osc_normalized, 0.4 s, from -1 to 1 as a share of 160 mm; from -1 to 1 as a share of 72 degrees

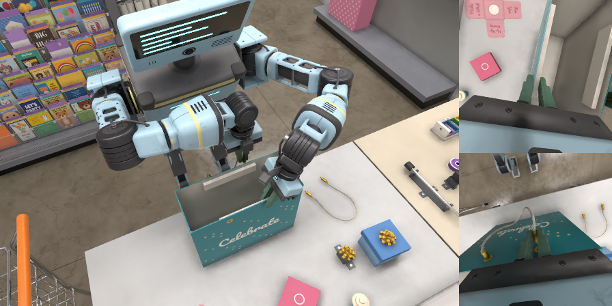R 384 63 260, 0 -1 -100, 1 100 -1, 10. L 555 58 266, 0 -39 -92, -100 1 0, 13. Base. Camera 918 -173 1043, -57 21 -79, 41 91 -5

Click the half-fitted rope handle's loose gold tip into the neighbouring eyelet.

[0.052, -0.010, -0.005, 0.008, -0.006, 0.000, 1.00, 0.000, 0.000, 0.000, 0.000, 0.000, 0.000, 1.00, 0.000, 0.000, 0.000]
